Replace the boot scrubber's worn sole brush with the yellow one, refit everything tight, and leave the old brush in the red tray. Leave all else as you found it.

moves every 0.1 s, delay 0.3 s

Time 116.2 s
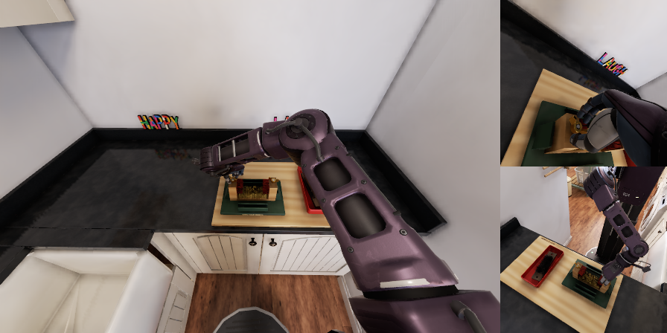C544 R481619356500600500550500587031t512517605i520561606m505561605r491536548l482534544e525544311

hold
Rl500500501
hold
Ri499501500m500499500
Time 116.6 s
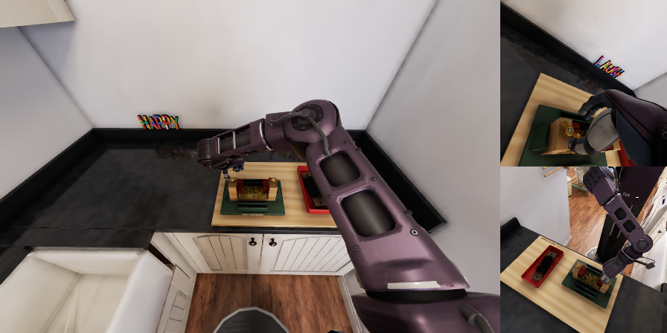C544 R481614356500600500550500587040t512513604i520566606m505566605r491533554l482533548e525540310

Rt500495501i498507501m500491496
Rt501486501i496515501m499478483l501500501
Rt500480499i495520498m500474467
Rt501483498i495515497m501482464
hold
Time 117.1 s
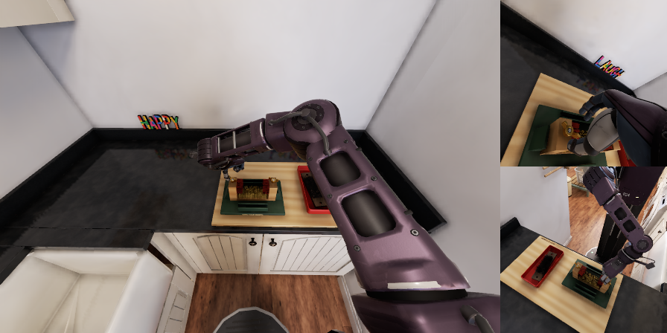C544 R481614356500600500550500587043t512510605i519570606m505560603r491534555l482533549e526540310

Rt500495499i498503499
Rm500499497
hold
R499498498500496500500t500512501i500484501m500500499
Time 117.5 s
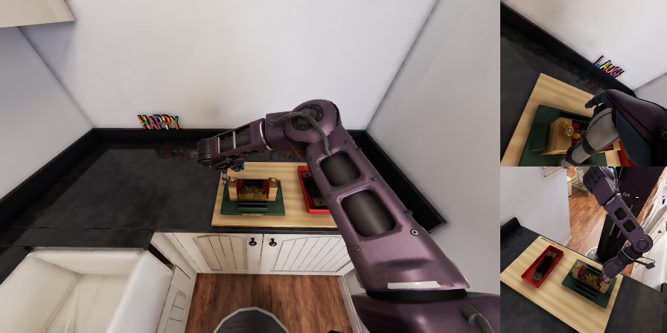C544 R481614356500600500550500587060t513490604i514588604m505537565r491534555l482533550e526540310

R500496497500488500500
R502495496500482500500t500514500i500487500
R504496495500480500500t500512500i500490500
R504499494500479500500t500507500i500494500
R503502494500479501500t500507500i500495500e527505502
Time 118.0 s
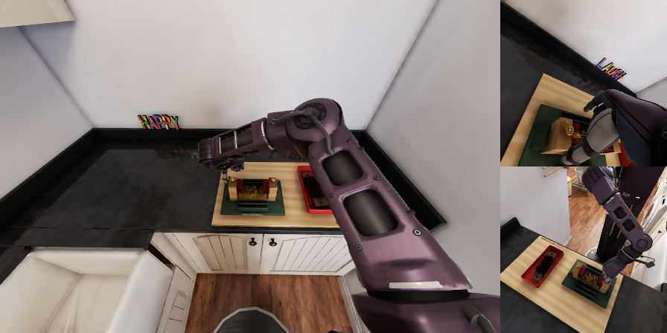C544 R481613356500600500544500590045t513498605i513576605m505537563r491534555l482533550e527539310

R501503495500484500500e525514503
R501504497500492500500t500504500e515516503
R500504499t500503500i500495500m500500499e507509501
R498503499t500499500i499500500m500500499
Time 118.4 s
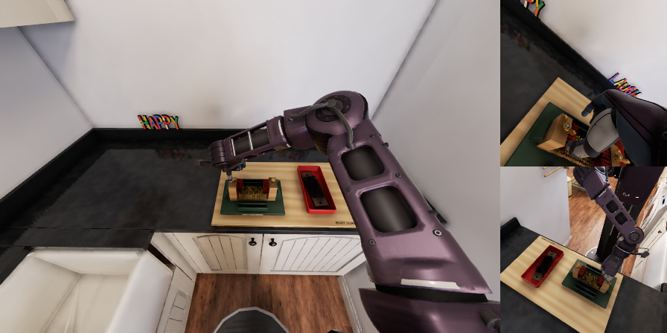C544 R483613354500600500516500599030t513509604i513567605m505537563r491534555l482533550e536537311

R498501499t500501500m500499500
Ri500502500m500500501
Rt500501500
hold
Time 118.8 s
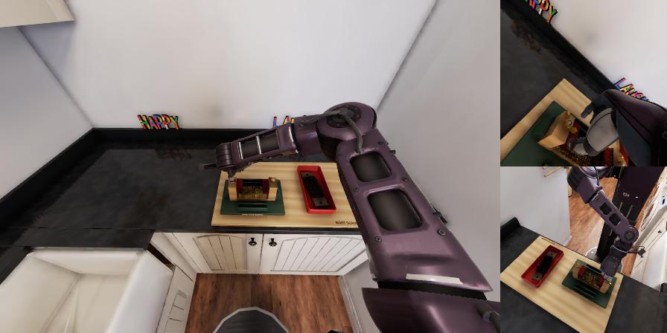C544 R483614354500600500509500600024t513513604i513564605m505537562r491534555l482533550e540542311

hold
R499500498
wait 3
R499511498
R500521496
R503518491
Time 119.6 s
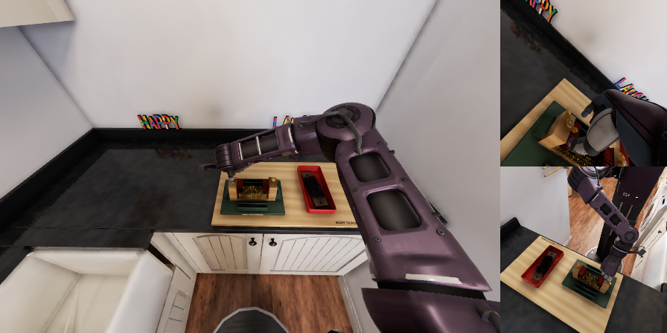C544 R483614353500600500509500600025t513513604i513566605m505537563r491534555l482533550e540542311

R505506487
R504500484
R499499482
R492500484
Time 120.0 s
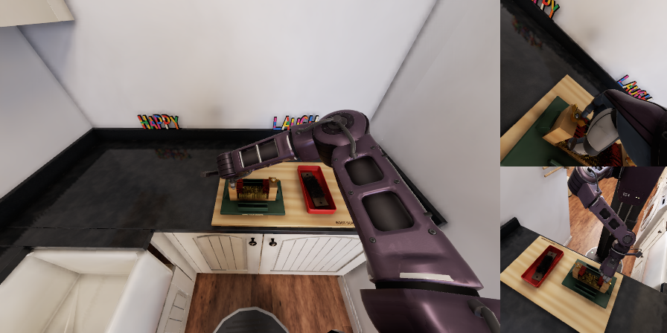C544 R484620351500600500509500600025t513513604i513566605m505537563r491534555l482533550e540545311

R485500486i500496500
R482500492500499500500i501495500
R480500499i501494500
R483500507
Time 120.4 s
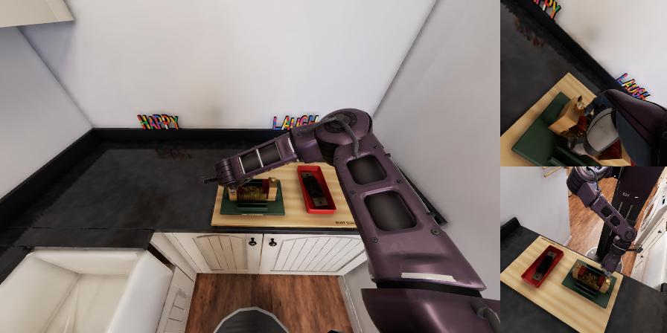C544 R483620346500600500509500600027t513513604i512569605m505537563r491534555l482533550e540544311

R486500512i501497500
R493500516
R500500517i501501500
R508500515
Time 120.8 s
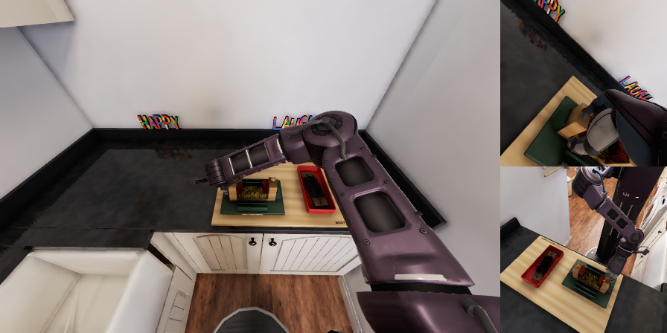C544 R477620347500600500509500600024t513513604i512563605m505537563r491534555l482533550e535546312

R513501511i501505501
R517501505i500506501
R518500498i499507501
R517500491
